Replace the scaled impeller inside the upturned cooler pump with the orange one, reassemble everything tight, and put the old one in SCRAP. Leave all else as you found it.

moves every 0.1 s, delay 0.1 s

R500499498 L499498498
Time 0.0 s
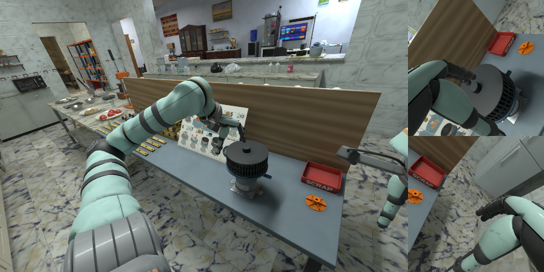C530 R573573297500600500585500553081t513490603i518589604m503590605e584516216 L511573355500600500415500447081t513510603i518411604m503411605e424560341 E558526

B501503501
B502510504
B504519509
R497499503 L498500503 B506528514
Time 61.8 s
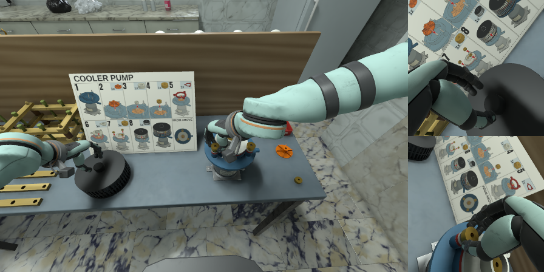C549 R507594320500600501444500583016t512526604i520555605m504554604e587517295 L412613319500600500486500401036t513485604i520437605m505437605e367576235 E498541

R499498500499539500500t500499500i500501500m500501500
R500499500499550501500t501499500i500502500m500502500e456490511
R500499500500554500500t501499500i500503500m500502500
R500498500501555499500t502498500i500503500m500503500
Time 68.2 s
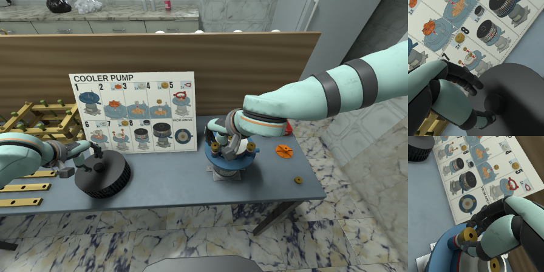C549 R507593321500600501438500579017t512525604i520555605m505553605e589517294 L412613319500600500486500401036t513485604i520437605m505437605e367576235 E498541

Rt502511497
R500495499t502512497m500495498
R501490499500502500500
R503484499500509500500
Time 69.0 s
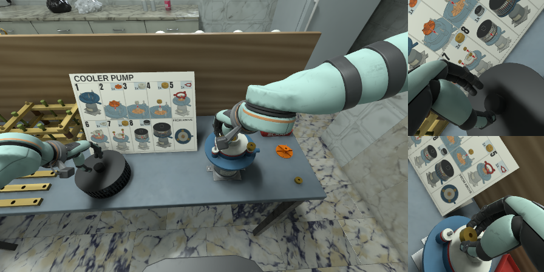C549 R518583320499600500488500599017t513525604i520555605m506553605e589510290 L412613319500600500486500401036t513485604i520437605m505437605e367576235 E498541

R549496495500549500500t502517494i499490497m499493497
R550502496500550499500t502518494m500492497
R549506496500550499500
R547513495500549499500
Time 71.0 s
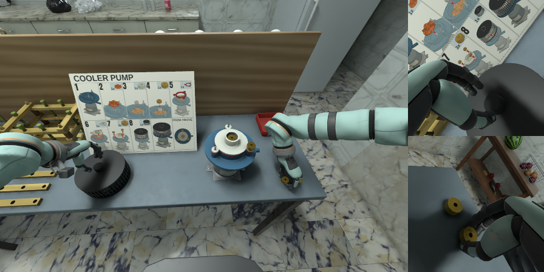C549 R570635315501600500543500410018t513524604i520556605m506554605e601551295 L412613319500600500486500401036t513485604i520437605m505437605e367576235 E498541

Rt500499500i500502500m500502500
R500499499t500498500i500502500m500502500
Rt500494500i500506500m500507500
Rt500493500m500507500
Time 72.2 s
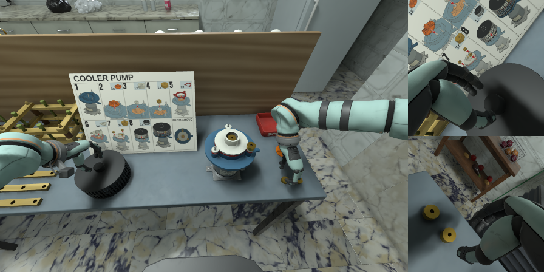C549 R564619316500600501502501400034t512516604i520563605m506562605e605546291 L412613319500600500486500401036t513485604i520437605m505437605e367576235 E498541

R467452505499552501500
R466452505500552501500
R466452504500552501500
R467454504500552501500
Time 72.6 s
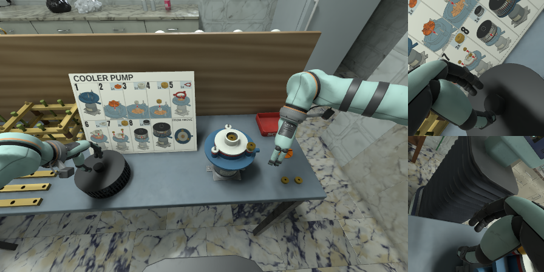C549 R547596319501600501424502435034t512516604i520563605m506562605e611544285 L412613319500600500486500401036t513485604i520437605m505437605e367576235 E498541

R470462504500552501500
R475475503500552502500
R480488502500552502500
R482497502500553501500
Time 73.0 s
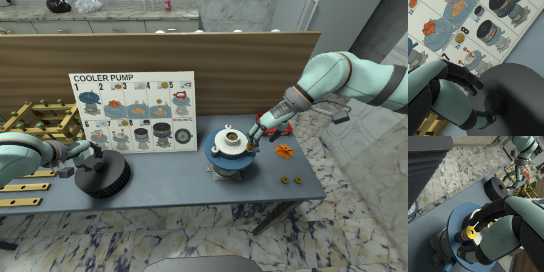C549 R537587321502600500400502500034t512516604i520563605m506562605e617540278 L412613319500600500486500401036t513485604i520437605m505437605e367576235 E498541

R485501502500545502500e504490493
R491502500501529502500
R496503499501515501500e501507500
R497504499500509500500e502523503
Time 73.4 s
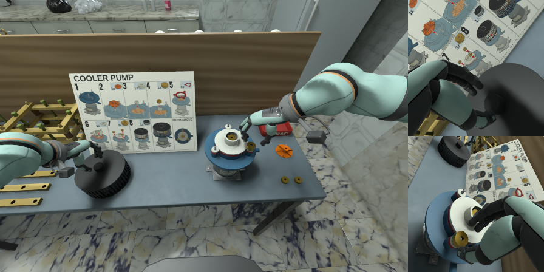C549 R533588322501600500411500546034t512516604i520562605m506562605e618539277 L412613320500600500486500401036t513485604i520437605m505437605e367576236 E498541

R496504498500506499500e498557508
R500503499501509500500e495575505
R504503501501512502500e494558499
R502503500500511501500e491541500
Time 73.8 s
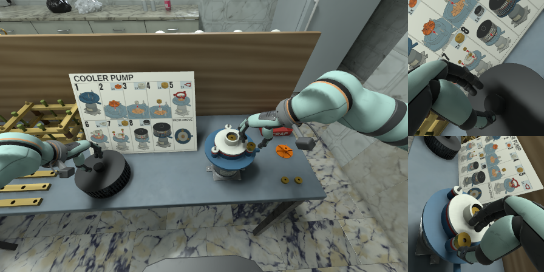C549 R533590322500600500419500558034t512516604i520562605m506562605e616564278 L412613319500600500486500401036t513485604i520437605m505437605e367576235 E498541

R500503498500509500500t500503500i500497500m500496500e488534502
R499507498t500509500i500491500m500491500
R500511499t500502500i500498500m500498500
Rt501514497i499494499m499494498
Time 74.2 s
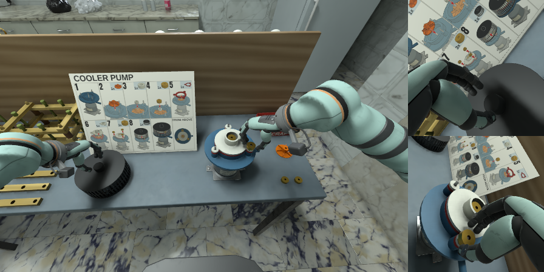C549 R533594322500600500423500564024t513521604i520557605m506557605e614574277 L412613319500600500486500401036t513485604i520437605m505437605e367576235 E498541

R501501499t503529489i498486496m499487494
Rt506541478i498478492m499479490
Rt506540476i498479491m499480490
Rt505540476i497479491m498479490
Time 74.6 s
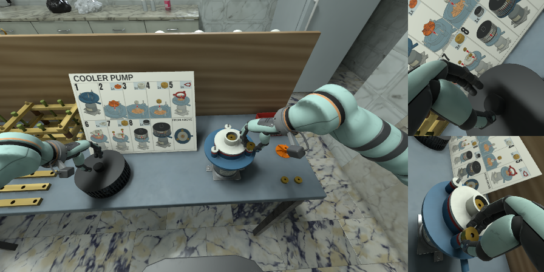C549 R533594322500600500423500564015t514526604i522553604m508555604e614574277 L412613319500600500486500401036t513485604i520437605m505437605e367576235 E498541

Ri495481492
Ri495482492
Rt506537478i496483493m498480490
R500499500500498500500t505533482i497485494m498482491
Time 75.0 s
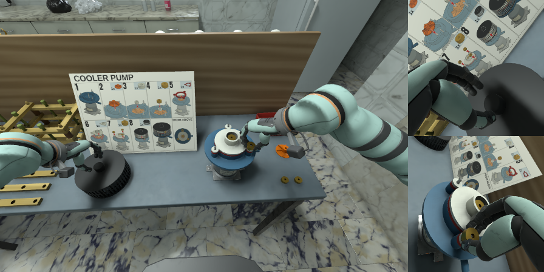C549 R533594322500600500423500564015t512526604i521553604m504554605e614574278 L412613320500600500486500401036t513485604i520437605m505437605e367576236 E498541

R500499500500488500500t505531485i497486495m500484493
R500499500500475500500t503530486m504487494
R500499500500461500500t502529486
R500499499500450500500t501529486i498486494m502487494
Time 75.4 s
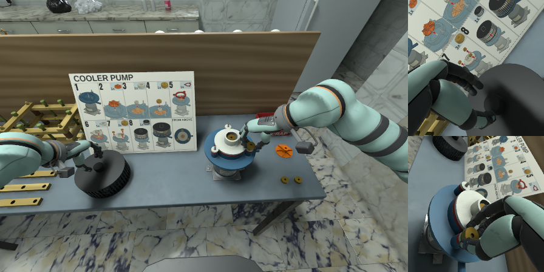C549 R533594322500600500403500523015t515526604i520554605m503553604e613573279 L412613319500600500486500401036t513485604i520437605m505437605e367576236 E498541

R499499499500446500500t500528487i497486495m501488494e484489522
R499499498500446500500t500527488i497487495
R499499498500445500500
R499499498500445500500t500528487i498486495m501487494
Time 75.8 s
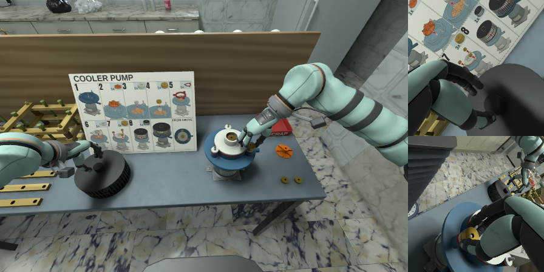C549 R533594322500600500412500453015t515526604i519554605m504553604e605566289 L412613319500600500486500401036t513485604i520437605m505437605e367576235 E498541

R499499498500445500500t500530485
R499499498500445500500t501532484i498485494m501486493
R499499497501446499500
R499499497501446499500t501533483i498484494
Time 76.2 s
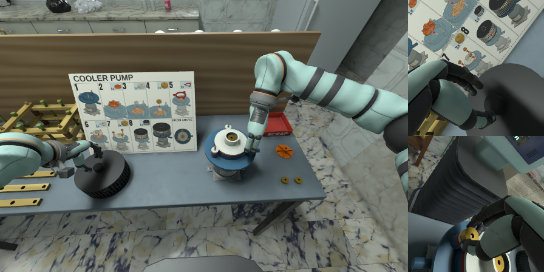C549 R533594322500600501476500403015t514525604i519553604m506553604e592551300 L412613319500600500487500401036t513485604i520437605m505437605e367576235 E498541

R500498497500445499500
R500498497500446499500i498485494
R500498497500446499500
R500498497500445499500t500530486i498487495m499487495
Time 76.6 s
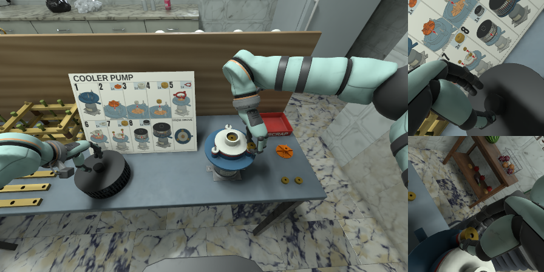C549 R533594321500600500555500417015t514525604i520553605m506553604e578534304 L412613319500600500487500401036t513485604i520437605m505437605e367576235 E498541

R500499497500445500500t499526489i499489496m499490496
R501499497500445500500t498522491i499491497m499491497e488478497
R501498498501445499500t497519493i498492498m499492497
R501498498501446500500t497517494i498493498m499493497
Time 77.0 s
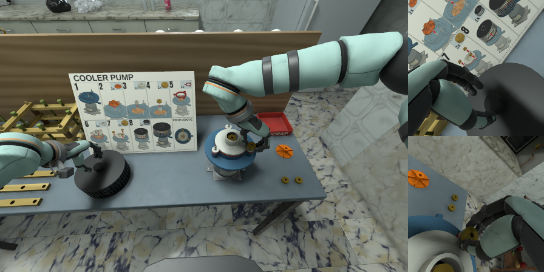C549 R533594321500600500599500485016t514526604i520554605m505554605e573523303 L412613319500600500486500401036t513485604i520437605m505437605e367576235 E498541

R502499498500446500500t497516495
R502499498500445500500t499516495
R502499498500445500500t500520492i498491497m500490496
R502499498500445500500t500522492i498490497m500489496
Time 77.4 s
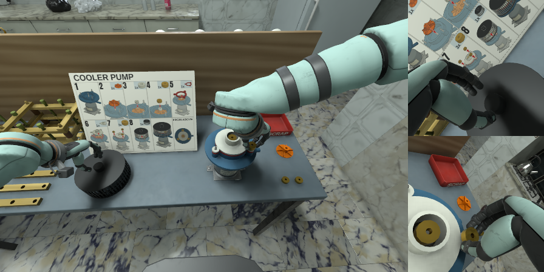C549 R533594322500600500578500563017t512525604i520554605m505555605e579515298 L412613319500600500486500401036t513485604i520437605m505437605e367576235 E498541

R501499498500445500500t501523491e540500483
R502499498500446501500t501526489i498488496m500487495
R502499499500445501500
R501499499501448501500t501525490
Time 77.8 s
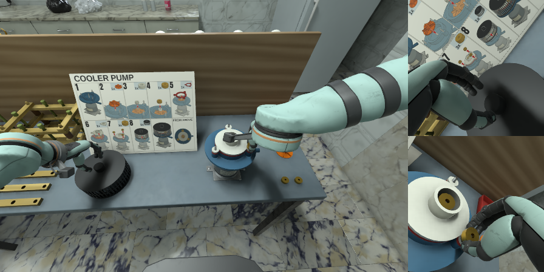C549 R532594322501600499505500600016t512526604i519553605m505555605e598517289 L412613319500600500486500401036t513485604i520437605m505437605e367576236 E498541

R501498499501458501500t501524490i499490496m500488495
R501498499500473501500t501517494i499493498m500492497
R501499499500497501500t500505498i500498499m500497499
R501499499500520500500t500499500i499501500m499500500
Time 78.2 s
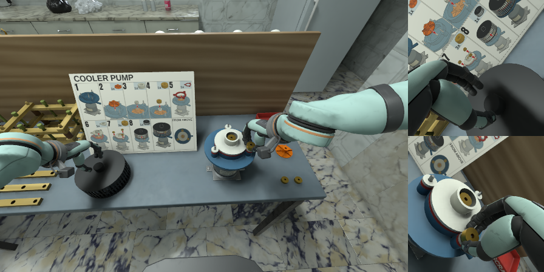C549 R532594322500600500468500595017t512525604i520554605m506555605e606520283 L412613320500600500486500401036t513485604i520437605m505437605e367576236 E498541

R500499499500539500500t500499500i499501500m500501500e472491522
R500499499500550500500t500498500i499502500m500502500
R501499499500554500500i500502500m500502500
R501498499500554500500t501494500i500505500m500505500
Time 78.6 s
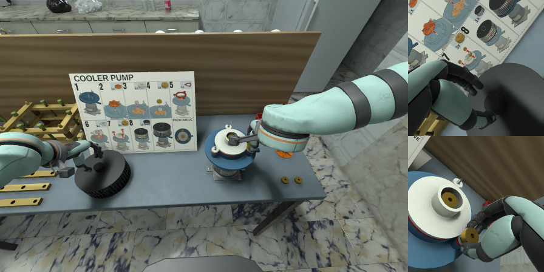C549 R533594322500600500536501593022t511522604i519556605m505558605e591516293 L412613319500600500487500401036t513485604i520437605m505437605e367576235 E498541

R501498498501554500500i500505500m500504500
R500499498501554500500i500503500
R500499499500554500500
R501499499499554500500
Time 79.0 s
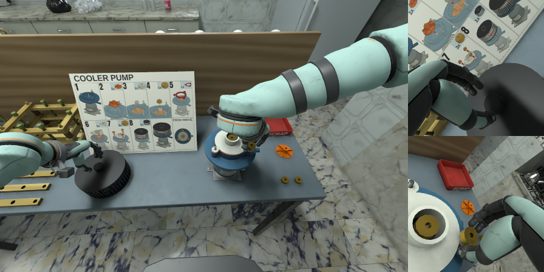C549 R533594322499600501593500536031t512517604i519561605m505561605e576518300 L412613319500600500487500401036t513485604i520437605m505437605e367576235 E498541

R501499499499554500500
R501499499500553500500
R501499499500553500500e503524507
R501499499500553500500
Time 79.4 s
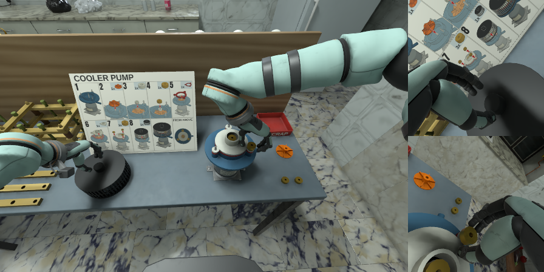C549 R533594321500600500589500455031t512517604i519561605m505561605e574526304 L412613319500600500486500401036t513485604i520437605m505437605e367576235 E498541

R502499499500553500500
R502499499500553500500
R501500499500553500500
R501500499500554500500e529542493
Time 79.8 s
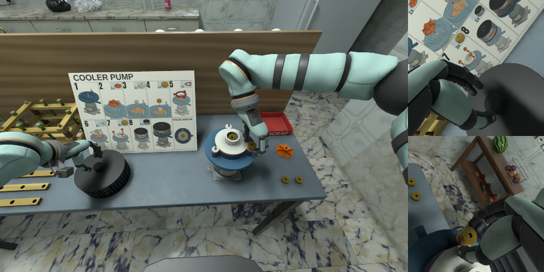C549 R532594321500600500518500402031t512517604i519561605m505561605e583540304 L412613319500600500486500401036t513485604i520437605m505437605e367576235 E498541

R502499499500554500500
R502499499500554500500
R501499498500553500500
R501499498500554500500t501503500i501498500m500497500
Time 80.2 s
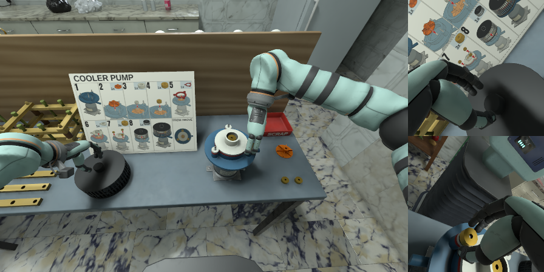C549 R532594321500600500448501415031t512517604i519561605m505561605e597558297 L412613319500600500486500401036t513485604i520437605m505437605e367576235 E498541

R501499499500554500500t501505500i501496500m500495500e528534473
R501498499500551501500m500495500
R501498499500542501500t500504500i500496500m500495500
R500499499499529501500t500503500i500496500m500496500
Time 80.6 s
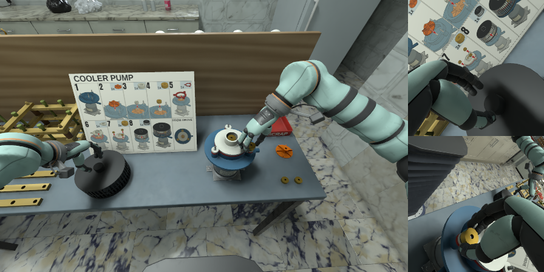C549 R533594322500600501404500474022t513521604i520557605m505556605e608570286 L412613319500600500486500401036t513485604i520437605m505437605e367576235 E498541

R499499499499515500500t500503500i500496500m500497500
Rt501508498i499497499m500495498
Rt503525490i498490496m499488494
Rt505538480i497483493m499481490
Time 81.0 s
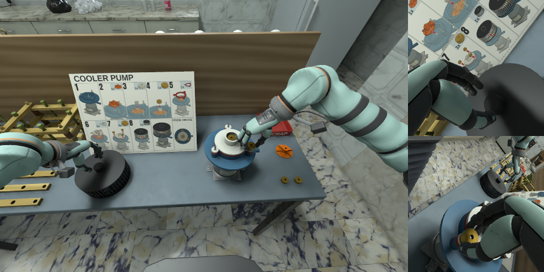C549 R532594322500600500401500487017t513524604i520553604m505554605e609571284 L412613319500600500486500401036t513485604i520437605m505437605e367576235 E498541

R500498499501497501500
R500498499501487500500t504535482
R500498499500475499500t503533484m497482492
R500498499500461500500t502530486i498487495m497484493
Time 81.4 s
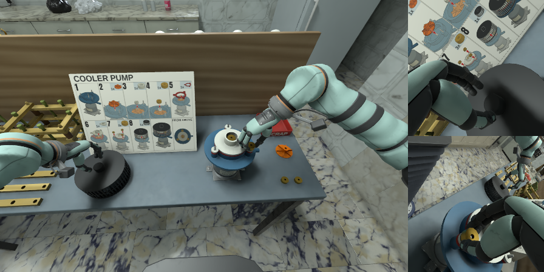C549 R533594322500600500406500467015t514525604i520552604m506553605e607569287 L412613319500600500486500401036t513485604i520437605m505437605e367576235 E498541

R500499499500450500500t501526489i498490497m499487495
R499499499500446500500t499522492i499492498m501490496
R499498499500445500500t498519493i499493498m500491496
R499498498500446499500t498516495i499495498m500492497
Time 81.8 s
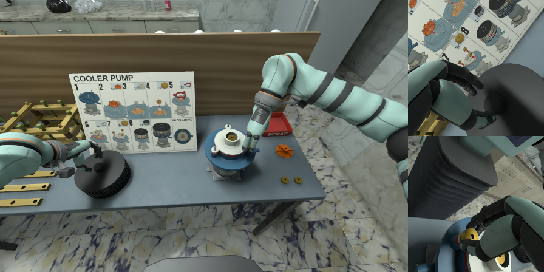C549 R533594322499600500457500410016t515524604i520553605m505553605e595556298 L412613319500600500486500401036t513485604i520437605m505437605e367576235 E498541

R499499498501446499500t497513496i499496499m500494498
R499499498501445500500t497512496m500495498
R499498498500445499500t497514496m500494498
R499498498500446499500t497518494i499493498m500492497
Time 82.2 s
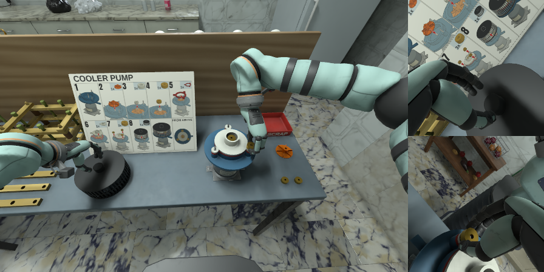C549 R533594322500600500538500407017t515524604i520553605m505553605e581538304 L412613319500600500487500401036t513485604i520437605m505437605e367576235 E498541

R499499498501446499500t498523492i499491497m500490496
R500499498501445500500t498523491i499490497m499489495
R500498497500445500500e488478497
R500498497500445499500t497521492
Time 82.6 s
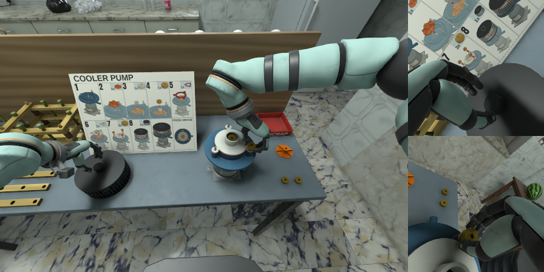C549 R533594322499600500594501465016t515525604i520553605m505553605e573526303 L412613319500600500486500401036t513485604i520437605m505437605e367576235 E498541

R500499498500445499500
R501498497500445500500t497518493i498491497m500489495
R501498497500445500500t497517494i499492498m500490496
R501499497500446500500t497516495i499493498
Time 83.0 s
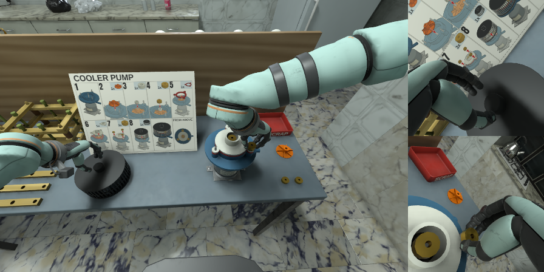C549 R533594322500600500589500546016t513525604i520553605m505554605e577517299 L412613319500600500486500401036t513485604i520437605m505437605e367576235 E498541

R501499497500446500500t497515495m500491496
R502499498500445501500t498514495i499494498e540502482
R502499498500445501500i499495498
R502499498500446500500t499514496
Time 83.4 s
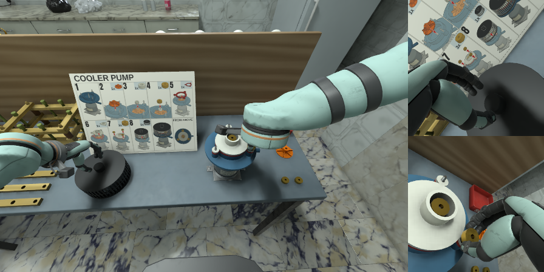C549 R533594322500600500526500597016t512524604i520553605m506554605e593516292 L412613319500600500486500401036t513485604i520437605m505437605e367576235 E498541

R502498498500448500500t499518494i499494498m499490496
R502498498500458501500t500522492i498491497m499488495
R502498499500473501500t500516495i499494498m500491496
R501498499500497501500t500504499i500498500m500497499
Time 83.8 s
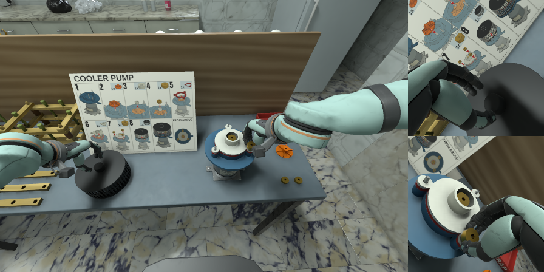C549 R532594322501600500465500594016t512525604i520553605m505554605e607520282 L412613319500600500486500401036t513485604i520437605m505437605e367576235 E498541

R501499499500520501500t500499500i500501500m500501500
R501499499500539500500t500498500i500502500m500501500
R501499499500550500500t500498500i500502500m500501500
R500499499500553500500t500497500i500502500m500502500e454490527
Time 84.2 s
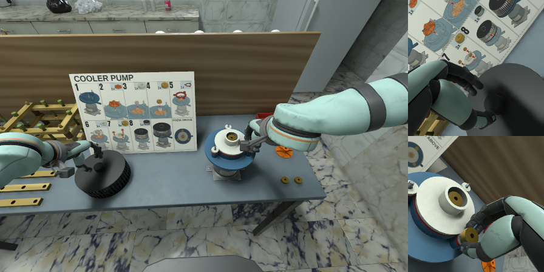C549 R533594322500600500516500599021t512523604i521555605m506557606e596518290 L412613320500600500486500401036t513485604i520437605m505437605e367576235 E498541

R500498499501554500500t500495500i499505500m500505500
R501498498501555499500
R501499498500554500500t501497500
R500499499500554500500i500502500
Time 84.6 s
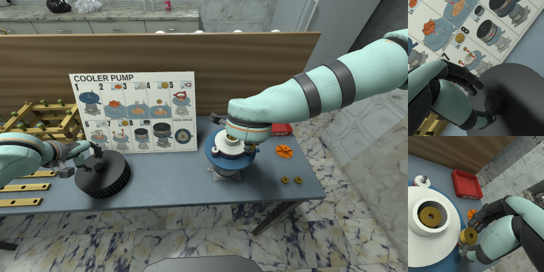C549 R533594322499600500584500555030t512518604i520560605m506561606e579517299 L412613319500600500487500401036t513485604i520437605m505437605e367576235 E498541

R501499499500554500500
R501499499500553500500
R501499499500553500500e495523509
R501499499500554500500
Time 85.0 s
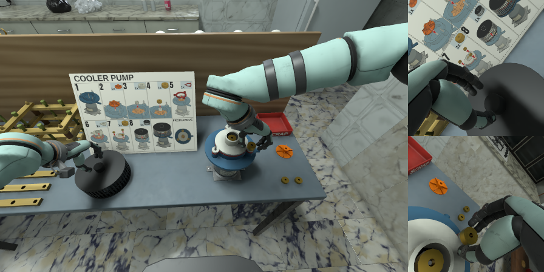C549 R533594322500600501597500474031t513518604i520561605m506562606e573524303 L412613319500600500486500401036t513485604i520437605m505437605e367576235 E498541

R501499499500553500500
R501499499500553501500
R502499499500553501500
R502500499500553500500
